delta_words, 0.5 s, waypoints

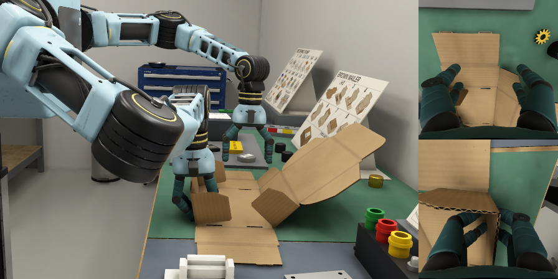R -13 342 850, 8 100 0, -100 8 -5, 0, tips 19 -6 129, 19 6 130, -19 5 130, -19 -7 128. L 109 292 1111, 0 100 -6, 100 0 1, 94, tips 19 56 132, 19 -55 132, -19 -55 131, -19 54 131. Base. Camera 357, 1 22 98, 100 -4 0

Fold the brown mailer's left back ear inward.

R down 1 tipaway 0t500526483i500463468m500464470r500531477 L right 15 down 29 near 11 tipaway 1 open 6t500503500i500497500m500497500r500503500 B500500500
